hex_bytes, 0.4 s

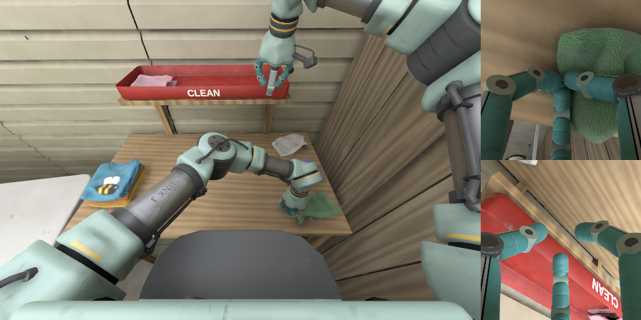R 93 217 501, 0 95 31, -94 10 -32, 32, tips 0 -24 147, 21 12 147, -21 12 146. L 206 625 283, 5 100 -1, 64 -2 76, 3, tips 0 12 141, 8 -3 140, -8 -3 140. Base. Head 0 48. Camera 640, 0 75 67, 100 0 0

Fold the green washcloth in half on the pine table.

800800800800800800C608008008008008008008008008008027FC836800800800E9680084683A86C7C784D79F7C284C800800800800800
